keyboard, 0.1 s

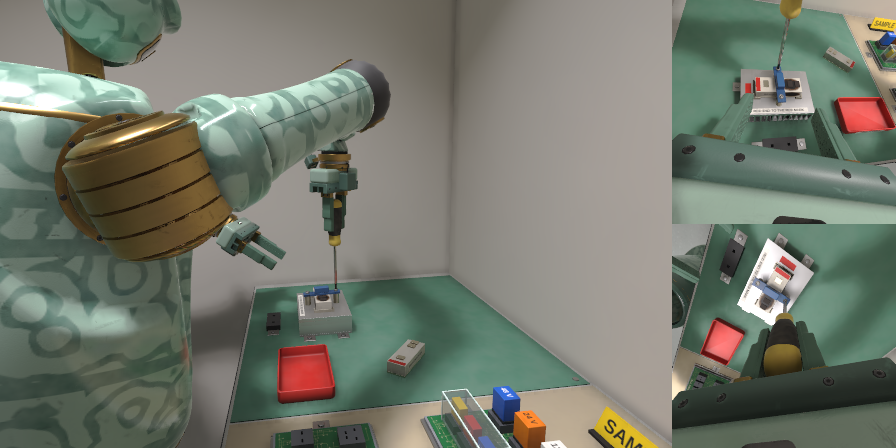R -8 168 855, -3 100 0, 60 2 80, 29. L -142 241 856, 82 56 -10, -12 0 -99, 70. Base. Camera 388, -1 19 98, 100 3 0

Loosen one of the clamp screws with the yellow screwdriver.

R> q13 x29
